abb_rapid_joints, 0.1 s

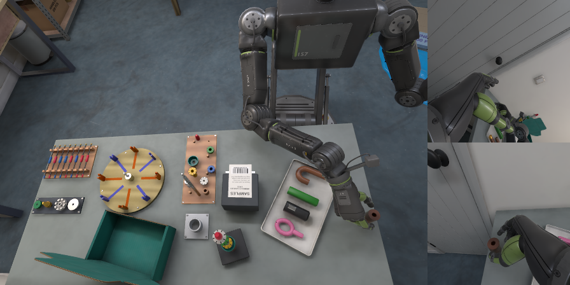R joints 57 -1 -47 73 29 -60 73, 621 137 77, 7 69 -72, 99 -11 0, 28, tips 15 17 125, 15 76 125, 6 43 74, -10 40 66, -21 39 59. L joints 17 26 56 128 85 -89 76, 380 367 286, 48 -87 8, -88 -47 12, 96, tips 15 12 123, 21 -106 124, 4 -106 125, -13 -107 122, -28 -104 102. Torso joints 270. Base. Camera 798 -166 878, -43 -20 -88, -12 98 -17
T_ROB_R: MoveAbsJ [56.9,-0.8,-47.0,73.2,28.6,-59.8,72.7], vmax, fine, tool0;
T_ROB_R: g_MoveTo 27.5;
T_ROB_R: Set_thumb [15.1,17.4,124.7];
T_ROB_R: Set_index [15.1,76.3,125.4];
T_ROB_R: Set_middle [6.5,43.4,74.3];
T_ROB_R: Set_ring [-10.1,40.1,66.3];
T_ROB_R: Set_little [-21.0,39.4,59.5];
T_ROB_L: MoveAbsJ [16.7,25.9,56.2,127.6,84.6,-88.6,76.2], vmax, fine, tool0;
T_ROB_L: g_MoveTo 96.0;
T_ROB_L: Set_thumb [15.0,12.0,123.1];
T_ROB_L: Set_index [21.1,-105.6,124.2];
T_ROB_L: Set_middle [4.0,-106.2,125.3];
T_ROB_L: Set_ring [-12.6,-106.9,121.5];
T_ROB_L: Set_little [-28.2,-104.4,102.2];
Set_torso [270.3];
Set_base [0.0,0.0,0.0];

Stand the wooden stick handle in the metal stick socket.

T_ROB_R: MoveAbsJ [56.0,-1.5,-47.5,72.1,27.5,-58.4,72.9], vmax, fine, tool0;
T_ROB_R: g_MoveTo 22.4;
T_ROB_R: Set_thumb [15.1,21.4,124.7];
T_ROB_R: Set_index [15.1,71.3,125.4];
T_ROB_R: Set_middle [6.5,43.4,73.7];
T_ROB_R: Set_ring [-10.2,40.9,65.9];
T_ROB_R: Set_little [-21.3,39.4,59.3];
Set_base [-0.1,0.0,0.0];
